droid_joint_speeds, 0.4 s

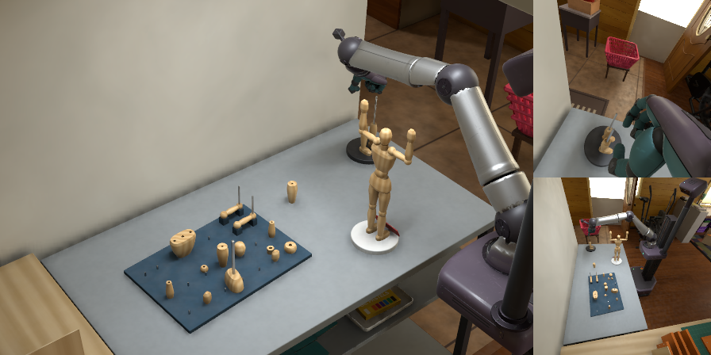R joints 12 55 18 47 -54 74 117, 750 -165 249, 33 -1 -94, -16 -99 -4, 15, tips 17 26 106, 17 68 108, 6 44 74, -10 40 66, -21 39 59. Torso joints 606. Base. Camera -703 1328 1517, 62 -49 -61, -62 -79 0

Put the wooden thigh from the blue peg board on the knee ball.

[0.00, -0.01, 0.00, 0.02, 0.00, -0.01, 0.00, 0.84, 0.000, 0.000, 0.000, -0.002, 0.001, 0.001, 0.000, 0.000, 0.000, 0.000, 0.000, 0.000, 0.000, 0.000, 0.000, 0.000, 0.000, 0.000, 0.000]
